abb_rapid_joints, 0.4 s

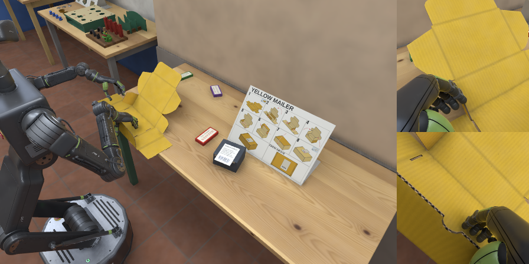R joints 25 13 -53 115 1 -98 52, 407 -23 818, -3 -2 -100, 100 4 -4, 90, tips 15 -8 124, 21 98 125, 3 96 124, -13 91 122, -27 91 108. L joints 26 47 -28 106 69 -53 21, 492 170 892, -4 -51 -86, -95 27 -12, 58, tips 15 -11 125, 21 -85 126, 4 -84 126, -13 -84 122, -28 -87 109. Torso joints 418. Base. Camera -73 -1050 1808, 51 51 -69, 71 -71 0
T_ROB_R: MoveAbsJ [25.4,13.5,-53.3,115.1,0.6,-98.0,51.9], vmax, fine, tool0;
T_ROB_R: g_MoveTo 90.0;
T_ROB_R: Set_thumb [15.0,-7.9,124.3];
T_ROB_R: Set_index [21.1,98.2,124.9];
T_ROB_R: Set_middle [3.3,96.0,123.9];
T_ROB_R: Set_ring [-12.6,90.8,121.8];
T_ROB_R: Set_little [-27.2,91.3,108.5];
T_ROB_L: MoveAbsJ [25.6,47.5,-28.4,106.2,68.6,-53.4,21.3], vmax, fine, tool0;
T_ROB_L: g_MoveTo 58.5;
T_ROB_L: Set_thumb [14.9,-10.6,124.6];
T_ROB_L: Set_index [21.2,-84.7,125.7];
T_ROB_L: Set_middle [3.9,-83.5,125.6];
T_ROB_L: Set_ring [-12.8,-84.5,122.2];
T_ROB_L: Set_little [-27.7,-87.0,109.2];
Set_torso [418.5];
Set_base [0.0,0.0,0.0];

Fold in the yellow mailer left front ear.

T_ROB_R: MoveAbsJ [25.2,13.3,-52.9,113.5,2.4,-98.2,51.4], vmax, fine, tool0;
T_ROB_R: g_MoveTo 88.1;
T_ROB_R: Set_thumb [15.1,-7.8,124.6];
T_ROB_R: Set_index [21.2,96.9,125.3];
T_ROB_R: Set_middle [4.3,94.2,125.3];
T_ROB_R: Set_ring [-12.6,90.6,121.8];
T_ROB_R: Set_little [-27.6,92.6,107.6];
T_ROB_L: MoveAbsJ [6.1,65.4,-14.9,121.7,79.5,-44.6,28.9], vmax, fine, tool0;
T_ROB_L: g_MoveTo 73.1;
T_ROB_L: Set_thumb [15.0,-3.4,124.4];
T_ROB_L: Set_index [21.3,-91.3,125.6];
T_ROB_L: Set_middle [4.0,-90.1,125.3];
T_ROB_L: Set_ring [-12.7,-90.9,121.9];
T_ROB_L: Set_little [-27.7,-92.9,107.8];
Set_torso [417.6];
Set_base [0.0,0.1,0.0];
